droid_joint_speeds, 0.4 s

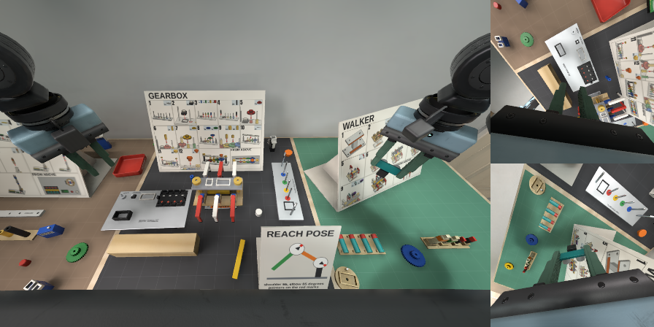R joints 112 65 -67 116 97 -108 97, 432 -329 1022, -1 0 -100, 71 70 -1, 43. L joints 117 66 -73 117 98 -105 -75, 431 328 1025, 0 -1 -100, 80 -60 1, 24. Torso joints 406. Base. Head 0 49. Camera 191 1 1308, 66 0 -76, 0 -100 0

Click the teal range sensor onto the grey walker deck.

[0.00, 0.00, 0.00, 0.00, 0.00, 0.00, 0.00, 0.70, 0.00, 0.00, 0.00, 0.00, 0.00, 0.00, 0.00, 0.78, 0.000, -0.022, 0.100, 0.000, 0.00, 0.00]
